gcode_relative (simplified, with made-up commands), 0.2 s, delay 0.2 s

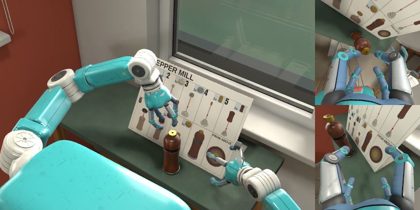R 464 -125 128, 46 72 -52, 36 -68 -64, 104, tips 0 -59 123, 58 0 123, 0 58 123, -58 0 123. L 443 71 235, 8 -36 -93, 95 -26 19, 46, tips 0 30 123, 30 0 123, 0 -30 123, -30 0 123. Camera -353 -406 1121, 63 41 -66, 54 -84 0

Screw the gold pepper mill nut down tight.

T1 G91 G1 X-8.2 Y29.6 Z-12.0 A5.4 B-2.7 C5.2 S104.3
T2 G91 G1 X0.4 Y-1.3 Z-8.4 A3.9 B4.3 C19.1 S46.2
